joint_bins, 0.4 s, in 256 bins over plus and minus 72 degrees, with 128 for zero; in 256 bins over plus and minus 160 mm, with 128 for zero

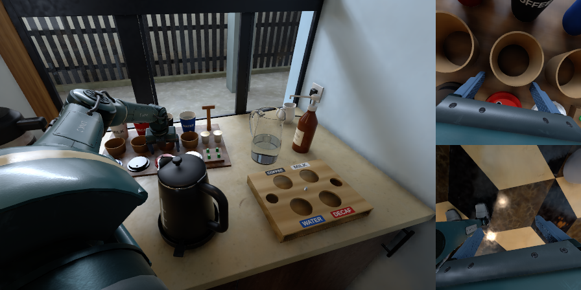R joints 3 36 -88 48 -160 13 -113, 91 -360 487, 0 -1 -100, 2 -100 1, 110. L joints 80 68 -119 45 -71 47 28, 433 700 884, 16 22 -96, 80 -60 0, 96. Torso joints 479. Base. Head 44 37. Camera 90 58 1422, 58 56 -59, 69 -72 0

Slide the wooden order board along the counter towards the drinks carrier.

128 128 128 128 128 128 128 255 131 131 125 138 122 126 136 223 128 128 128 128 128 128
